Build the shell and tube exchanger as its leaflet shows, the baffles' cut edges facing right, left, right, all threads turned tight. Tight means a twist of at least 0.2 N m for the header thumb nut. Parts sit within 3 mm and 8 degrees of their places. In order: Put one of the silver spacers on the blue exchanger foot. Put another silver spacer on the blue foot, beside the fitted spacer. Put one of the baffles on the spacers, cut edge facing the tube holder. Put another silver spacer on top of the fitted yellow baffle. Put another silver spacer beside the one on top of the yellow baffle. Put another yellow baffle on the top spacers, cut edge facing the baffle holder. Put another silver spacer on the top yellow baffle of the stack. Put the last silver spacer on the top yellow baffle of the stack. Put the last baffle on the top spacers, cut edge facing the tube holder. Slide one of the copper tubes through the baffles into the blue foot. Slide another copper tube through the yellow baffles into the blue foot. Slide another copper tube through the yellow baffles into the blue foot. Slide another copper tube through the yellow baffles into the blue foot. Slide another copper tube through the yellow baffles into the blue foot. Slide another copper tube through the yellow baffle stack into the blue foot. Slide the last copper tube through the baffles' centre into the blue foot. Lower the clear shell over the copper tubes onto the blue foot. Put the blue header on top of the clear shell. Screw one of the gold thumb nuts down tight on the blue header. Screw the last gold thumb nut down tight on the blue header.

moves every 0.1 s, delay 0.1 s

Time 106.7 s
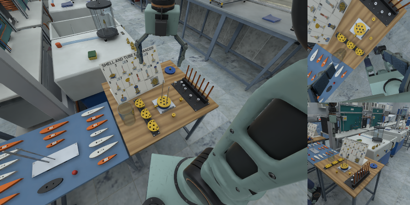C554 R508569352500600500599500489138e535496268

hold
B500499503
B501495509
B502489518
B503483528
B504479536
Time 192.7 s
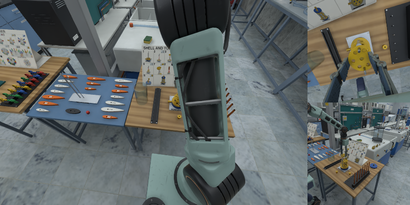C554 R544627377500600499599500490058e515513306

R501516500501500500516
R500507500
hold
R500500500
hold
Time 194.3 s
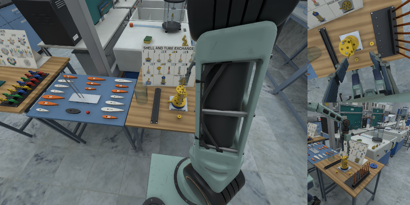C554 R560605367500600500599500490063e523504294

R551509469500500500465
R550513470e514499501
R551513469
R550512470499500499500
R550512470
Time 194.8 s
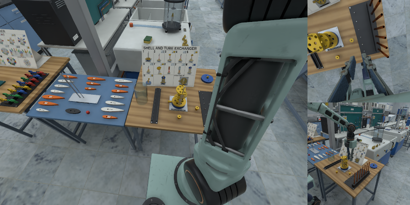C554 R591611349499600500599501490022e535502293

R546511472
R540510475
R530508482
R521505488
R510502494
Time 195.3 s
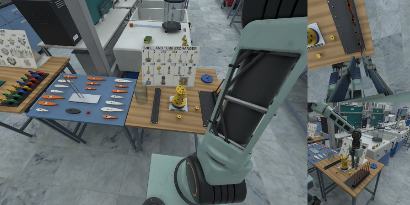C554 R611616337499600500599500490022e544505298

hold
R500500500
hold
R500501500
R500506500e498503506
R500513500
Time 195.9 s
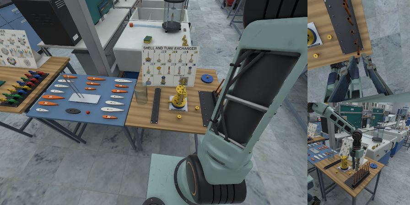C554 R611617337500600500599500490022e544505299

R500520500
R500524500
R500522500
R500516500
R499508500
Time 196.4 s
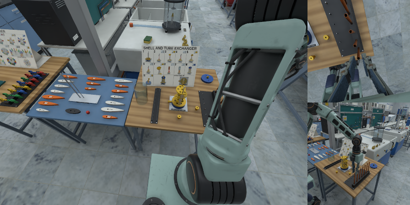C554 R611627337500600499599500490022e546509305

R500502500
hold
R500500500500500500478
R500500500
hold
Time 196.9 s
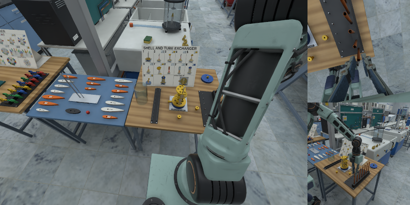C554 R611629337500600499599500490012e546509305

hold
hold
hold
hold
hold
R500491500
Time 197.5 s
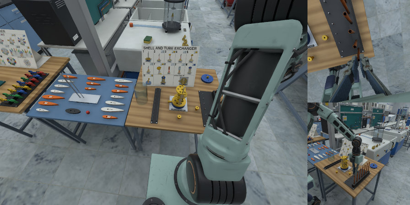C554 R611629337500600499599500490009e546509305

R500479500
R499466500
R495456502
R485451509e486487475
R473454516e484488475
